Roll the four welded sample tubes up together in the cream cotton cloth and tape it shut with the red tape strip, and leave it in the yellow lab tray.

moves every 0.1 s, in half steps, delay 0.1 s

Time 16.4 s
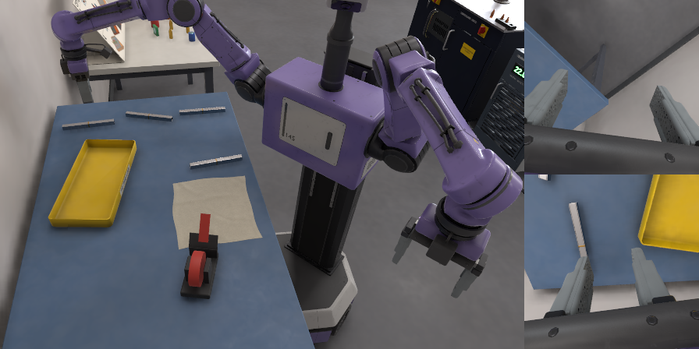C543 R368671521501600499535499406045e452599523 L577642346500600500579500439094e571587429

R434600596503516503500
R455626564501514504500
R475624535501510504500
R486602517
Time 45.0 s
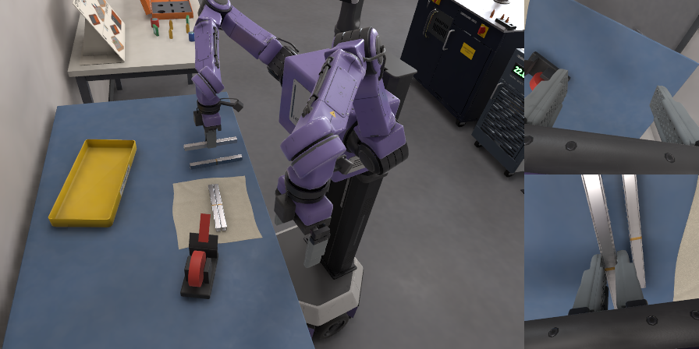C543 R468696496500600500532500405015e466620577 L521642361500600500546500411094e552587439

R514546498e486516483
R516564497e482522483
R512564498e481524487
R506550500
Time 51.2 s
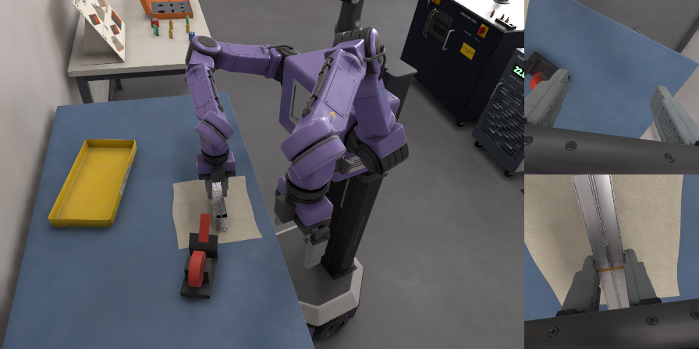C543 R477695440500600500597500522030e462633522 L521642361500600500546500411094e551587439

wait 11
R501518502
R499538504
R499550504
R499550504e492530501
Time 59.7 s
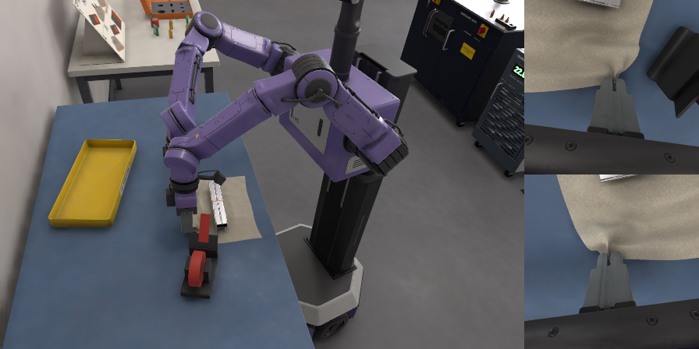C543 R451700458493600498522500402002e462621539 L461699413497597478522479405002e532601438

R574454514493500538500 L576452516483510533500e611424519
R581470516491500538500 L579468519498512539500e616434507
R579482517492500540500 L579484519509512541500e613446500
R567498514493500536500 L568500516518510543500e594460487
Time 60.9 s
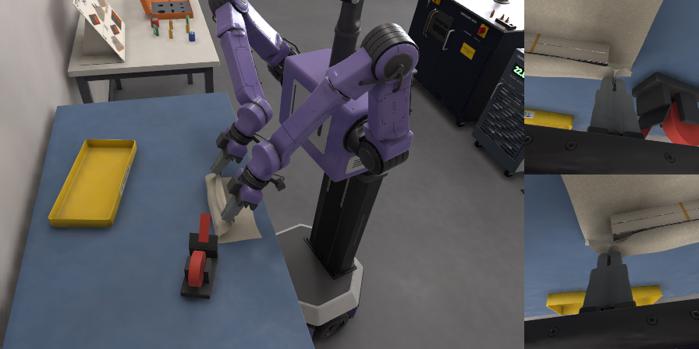C543 R474695463449585488522500402002e480599534 L486696419452587486521496402002e566583429

R512528498498500513500 L493514483500496527500e533592320
R511530501 L492516488e513570389
R506524505498500507522 L495516497498498513522e500542446
R502516506 Le497520476
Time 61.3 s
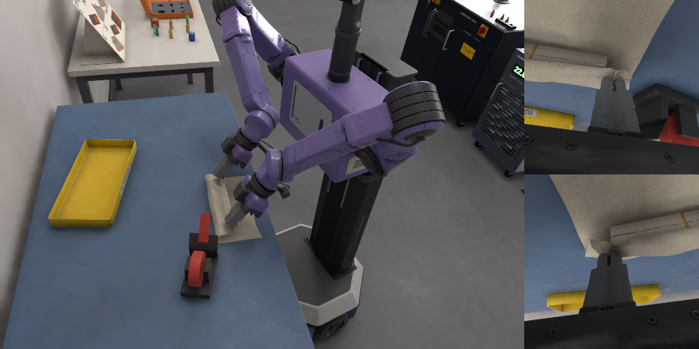C543 R476698463444582488522500402002e483598529 L487699418445583488522500402002e571596399

R501508504 L501506502
hold
R504500499 L504502501
R509498501 L509500503
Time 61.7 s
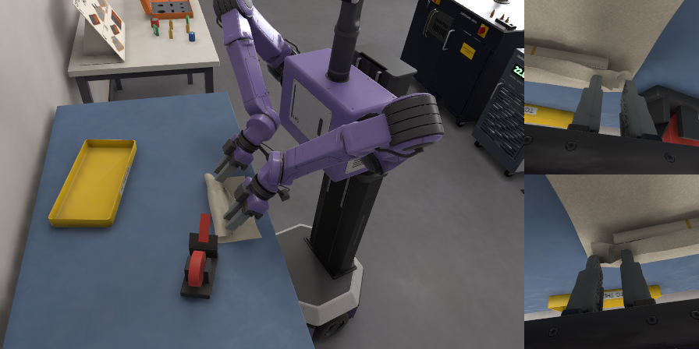C543 R476700463442581487522500402024e484598527 L486700418443581487522500402024e571598396

R518496505 L516498505
R518496505 L518496505
R516498503
hold
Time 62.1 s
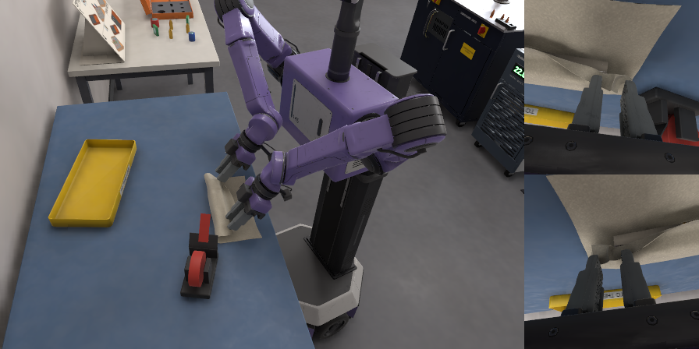C543 R478700464442581487522500402024e485598527 L488700419443581487522500402024e573598395

L503500501
hold
hold
hold
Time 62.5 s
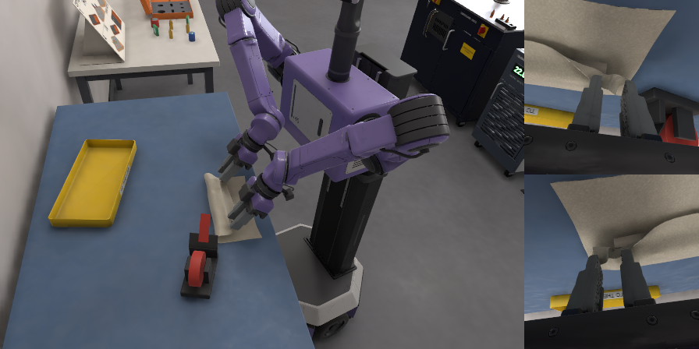C543 R479700464442581487522500402024e486597526 L489700419443581487522500402024e573598395

R500496500 L500496500
R500478500e497496518 L500478500
R503460501501500497500e496490533 L504460499499498498500e535482516
R519456509505500482500e480496550 L521456500503498482500e547482517
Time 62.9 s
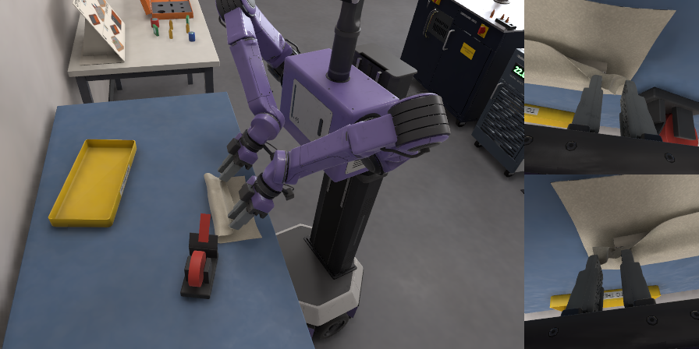C543 R479699464443581487522500402024e486597527 L489699419443581487522500402024e574598396

R540462515507500464503e465506561 L542464501507498464503e549498497
R562480522513500441500e443526566 L564480503513500443503e536514480
R576496526516500426500e429546562 L582496506518500425500e512524471
R573510525516500419500e422562552 L580510508521502420500
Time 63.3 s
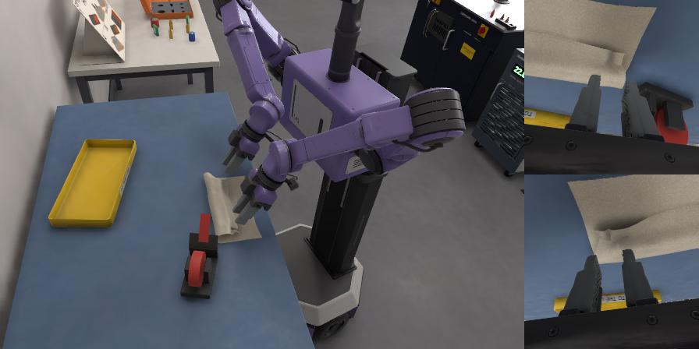C543 R484693466455589490522500402027e481597535 L494693419455588488523499403027e581596397

R561518521516500424500e424570539 L568518510521502422500
R542518514513500441500 L545516511517502440500
R523512507507500464500 L525512507511502461500
hold
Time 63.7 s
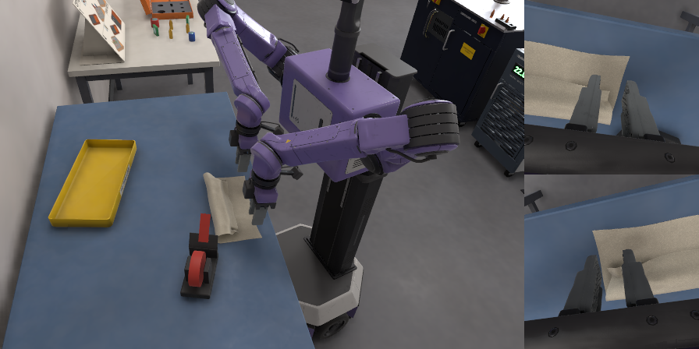C543 R494695469492600498522500402027e470607542 L505695420492600498523500403027e577599393

hold
hold
hold
R508528504 L507526502
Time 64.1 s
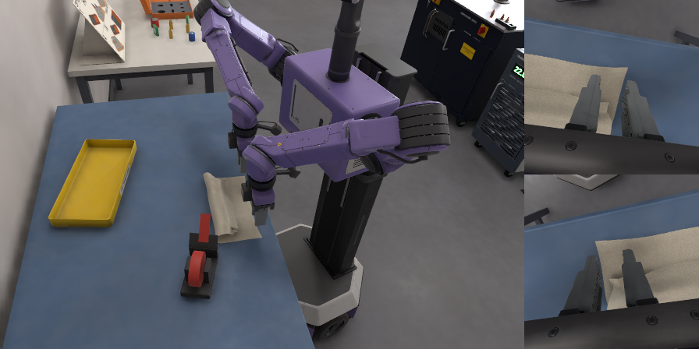C543 R495696470499600500522500402027e468609542 L506696420500600500522500402027e574600393

R514554504 L511552503
R516572505e488526470 L513572502
R511572503 L511574501
R505556503 L506556500
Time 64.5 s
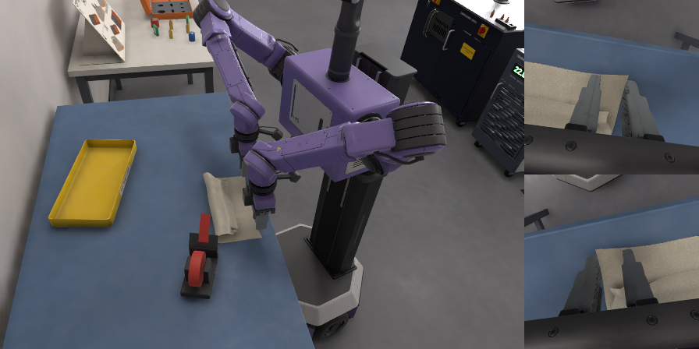C543 R497702470499600500522500402027e468610540 L508702420501600500522500402027e572601393

R503538501 L503536501
R501520497 L501520504
R503510495500500500493 L501510508499500503493
R501504491 L499504509
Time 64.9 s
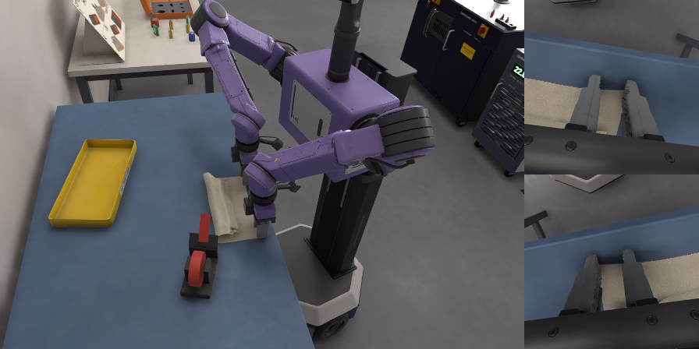C543 R497709470500600500522500402027e466613537 L508709420501600500522500402027e568602393

R503502491499500498494 L499504509500500500493e492502501
R503502489 L497504511e491504499
R501502489500500500495 L497504511502500499496
R501502489 L499504511
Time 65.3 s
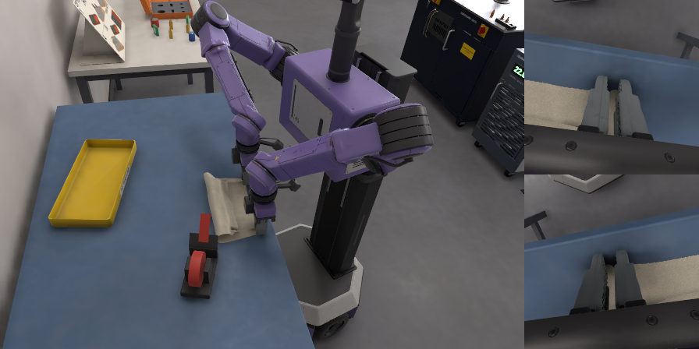C543 R498710469500600500522500402013e467614535 L508710422500600500522500402012e567602393

R501502491500500500497 L499504509500500500497
hold
R501502496499500498506 L499504504499500498506
hold
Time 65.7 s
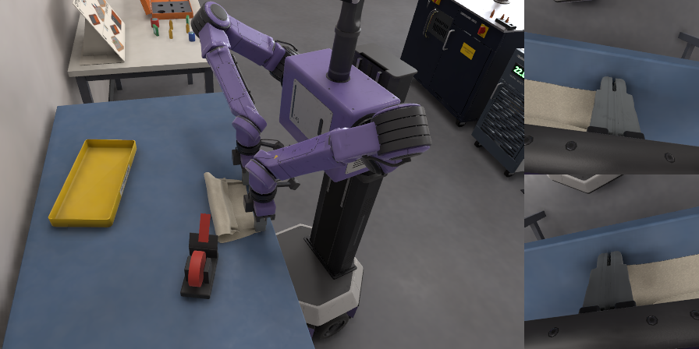C543 R498710468500600500522500402002e467614534 L508710423499600500522500402002e566602393

R499502498500500500495 L501504502502500499495
L500504500
hold
hold
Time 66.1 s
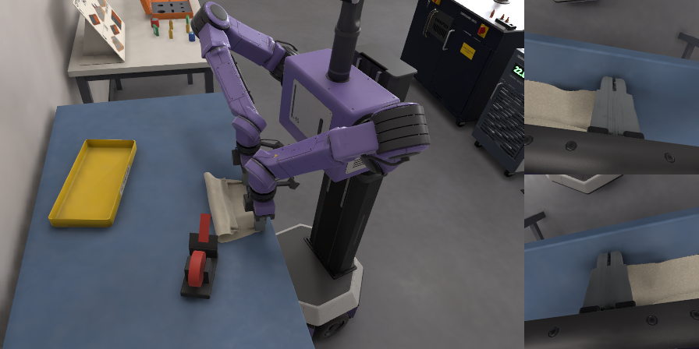C543 R498710467500600500522500402002e467614534 L508710423500600500522500402002e566602393

L500504500499500498500
hold
hold
hold
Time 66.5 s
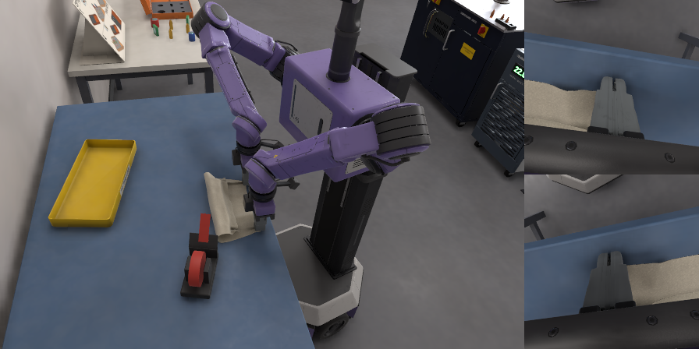C543 R498710467500600500522500402002e467614534 L508710423500600500522500402002e566602394

R478486497 L479486494
R458466494501500497500 L460468487499500498500
R445446492500500485500e480512550 L446448483496502487500
R445434492499502471500e473526559 L447436485491506471500
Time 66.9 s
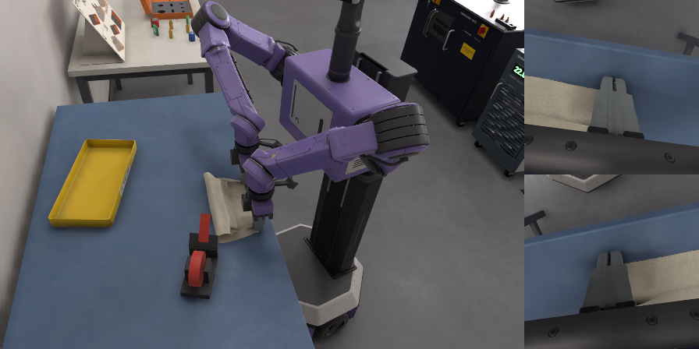C543 R496708467500600500522500402002e467614535 L505708423500600500522500402002e565602394

R444434490496504459500e466542563 L446434488484510457500
R438442488495506451500e464552558 L440440490479510448500
R433456486492506448500e465562547 L434454490474510445500
R431470486491504446500 L432468490472510444500
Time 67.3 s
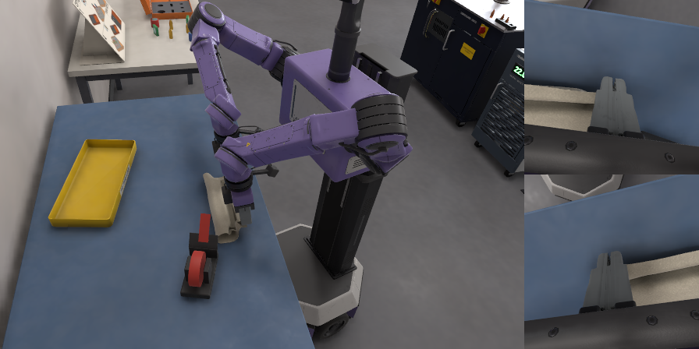C543 R487698465517599499520495402002e462618544 L497698420518598493518490402002e555601400

R438486488491502446500 L441484492472508446500
R449498491491502446500 L452496494473504448500
R462508493491500446500 L463506497474500450500
R471514495494498447500 L472512498476496451500
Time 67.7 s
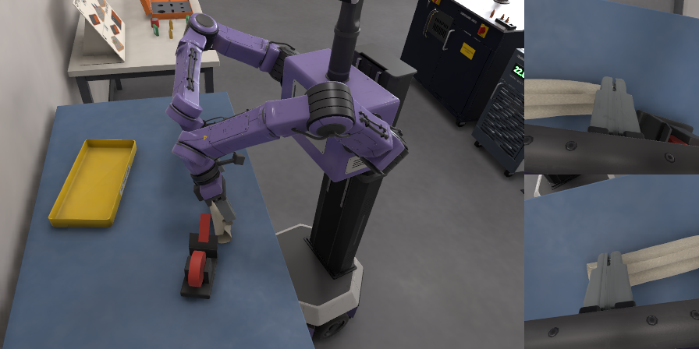C543 R477695463545589494515486402002e457628548 L488695418545587479508472404002e535606415

R477516495497496451500 L479514500483492453500
R482516497501494456522 L483514499491490457522
R489510497500494468500e493546477 L489508499497492470500
R493504498e496530487 L493502498
